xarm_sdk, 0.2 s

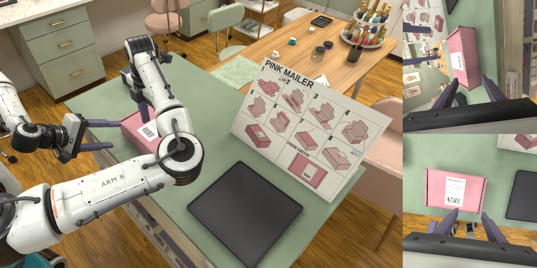R 493 -211 170, 0 0 -100, -33 -94 0, 70. L 448 -67 101, 77 -26 -58, -55 18 -82, 70. Base. Camera 28 -611 776, 60 31 -74, 45 -89 0
right.set_servo_cartesian([492.5, -211.2, 170.0, -179.8, 0.2, -19.5])
right.set_gripper_position(465)
left.set_servo_cartesian([447.7, -67.3, 101.5, -125.1, -0.2, -108.8])
left.set_gripper_position(466)
base.move(0.0, 0.0, 0.0)

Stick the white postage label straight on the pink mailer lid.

finish()
